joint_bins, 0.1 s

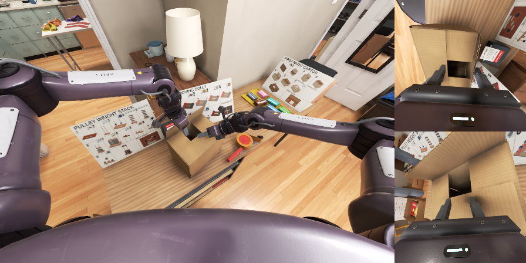R joints 76 46 -102 98 -27 8 -73, 515 -31 246, 19 70 -69, 58 -65 -50, 45. L joints 100 29 -108 96 -67 4 110, 512 79 302, 11 -11 -99, 74 67 1, 70. Torso joints 860. Base. Head 0 54. Camera 128 0 811, 58 0 -81, 0 -100 0

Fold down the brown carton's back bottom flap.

128 128 128 128 128 128 128 104 124 126 128 131 130 123 133 161 128 128 128 128 128 128
